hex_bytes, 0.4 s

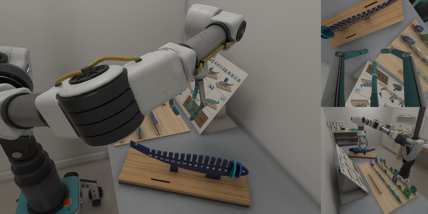R 110 409 540, -2 100 0, -50 -1 87, 46, tips 0 -29 200, 25 15 199, -26 15 200. Base. Camera 1429, 3 59 81, 100 -5 0

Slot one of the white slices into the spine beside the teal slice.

8C8CBA81180F7F372FBD0800800800800800800800800800800800800
